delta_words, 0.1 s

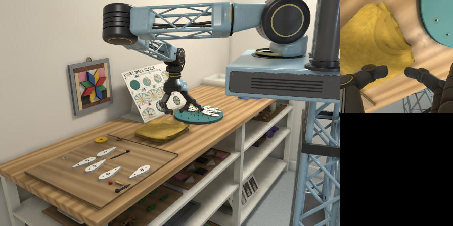R 18 482 1438, 2 100 1, 95 -2 31, 32, tips 0 -29 158, 30 123 159, 0 27 160, -30 123 159. Base. Camera 583, -1 32 95, 100 3 0

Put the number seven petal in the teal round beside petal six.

R left 50 near 41 cw 11 open 1t500500500i500503497m500499500r500504497 B500500500
